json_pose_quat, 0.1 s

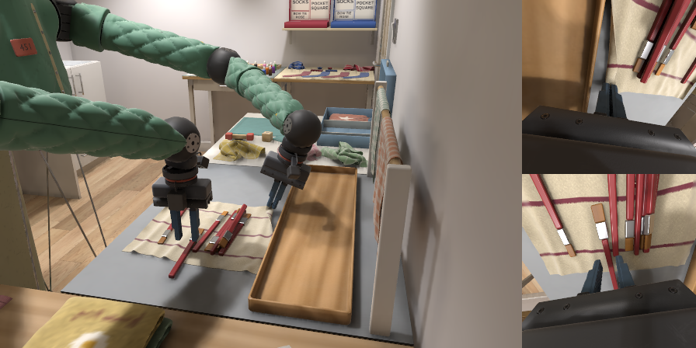R 625 -317 45, 1 0 -100, 100 -4 1, 25. L 790 -116 28, -33 3 -94, -94 10 34, 2. Base. Camera 874 -1063 494, -11 92 -38, 99 11 -1
{"right": {"position": [0.625, -0.317, 0.045], "rotation": [0.003, 0.720, 0.694, 0.004], "gripper": 0.025}, "left": {"position": [0.790, -0.116, 0.028], "rotation": [0.116, 0.661, -0.731, -0.125], "gripper": 0.002}, "base": [0.000, 0.000, 0.000]}

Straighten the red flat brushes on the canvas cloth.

{"right": {"position": [0.620, -0.324, 0.044], "rotation": [0.000, 0.717, 0.698, 0.000]}, "left": {"position": [0.790, -0.115, 0.028], "gripper": 0.005}}
